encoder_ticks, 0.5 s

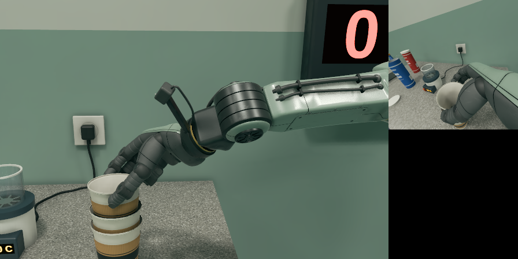R joints -99 55 31 -48 -53 126, 68 877 179, -11 71 -70, 99 14 -2, 79, tips 20 8 149, 31 106 150, 8 105 150, -13 49 74. Torso joints 745. Camera -543 797 447, 96 -8 -27, -8 -100 1
923,2675,2402,1497,1440,3480,79,20,8,149,31,106,150,8,105,150,-13,49,74,745

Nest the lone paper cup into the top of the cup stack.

923,2702,2312,1461,1479,3539,75,20,10,149,31,104,150,8,104,150,-13,49,74,745
